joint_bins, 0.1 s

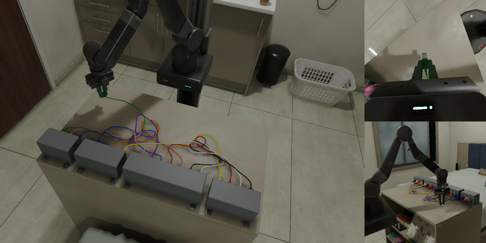R joints 25 42 90 -2 48 95, 468 -273 922, -1 -3 -100, -88 48 0, 14. Torso joints 487. Base. Camera 1232 287 1739, -66 -15 -74, -30 95 7

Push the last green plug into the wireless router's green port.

122 129 125 125 128 110 0 128 128 128 128
